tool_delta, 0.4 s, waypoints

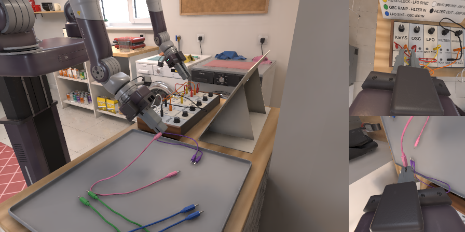R -47 299 567, 66 72 -23, -65 69 30, 2. L 50 287 1087, 52 76 -40, -62 1 -79, 18. Base. Camera 1286, -1 42 91, 100 3 0

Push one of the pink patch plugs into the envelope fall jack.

R497513474519492438498 L522606489494500507500 B500499500
